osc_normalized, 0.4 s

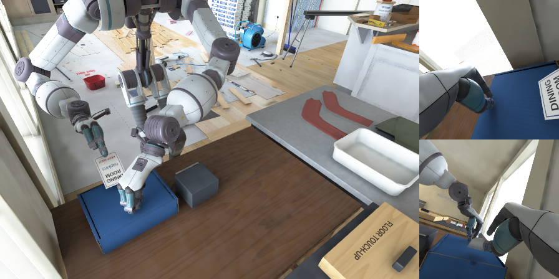R 550 -424 163, 81 5 -58, 58 -18 80, 6, tips 21 39 153, 24 77 155, 9 54 93. L 764 -413 99, 13 -20 -97, -54 81 -24, 0, tips 21 -46 153, 25 -70 155, 8 -54 93. Base. Camera 1277 -516 736, -64 47 -61, 58 82 3

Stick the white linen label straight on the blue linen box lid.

[0.003, 0.000, 0.000, 0.000, 0.000, 0.000, 0.90, 0.000, 0.000, 0.000, 0.000, 0.000, 0.000, 0.000, 0.000, 0.000, 0.001, 0.002, 0.003, 0.000, 0.000, 0.000, 1.00, 0.000, 0.000, 0.000, 0.000, 0.000, 0.000, 0.000, 0.000, 0.000, 0.000, 0.000, 0.000]
